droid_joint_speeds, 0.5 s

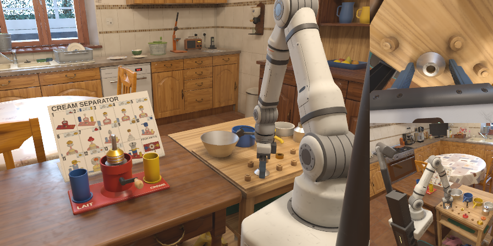R joints 28 29 135 0 17 -67, 380 -172 22, 0 0 -100, 63 -78 0, 69. Torso joints 486. Base. Camera -256 676 582, 75 -57 -33, -61 -79 -3

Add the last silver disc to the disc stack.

[0.00, 0.00, 0.00, 0.00, -0.01, 0.00, 0.44, 0.000, 0.000, 0.000, 0.000]
